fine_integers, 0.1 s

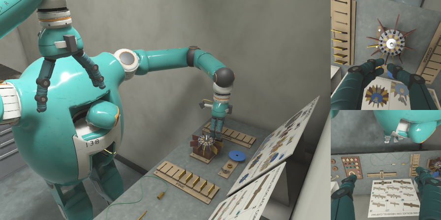R 270 -140 436, 0 1 -100, 0 100 1, 126, tips 0 -75 146, 12 74 147, -12 74 147. L 431 329 119, 2 -6 -100, -16 99 -7, 5, tips 0 11 144, 12 -11 146, -12 -11 146. Base. Camera 742 -399 660, -54 69 -48, 79 61 -2
26996,-13964,43634,26,31392,96,12610,0,-7489,14559,1151,7363,14674,-1152,7363,14674,43057,32917,11903,-2459,31104,-1028,484,0,1073,14439,1152,-1117,14613,-1151,-1124,14586,0,0,0

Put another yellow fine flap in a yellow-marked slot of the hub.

27033,-13981,43580,23,31399,101,12610,0,-7487,14560,1151,7360,14675,-1152,7360,14675,42008,28606,11965,3613,31005,-695,755,0,1221,14486,1151,-1188,14677,-1151,-1203,14684,-10,17,0
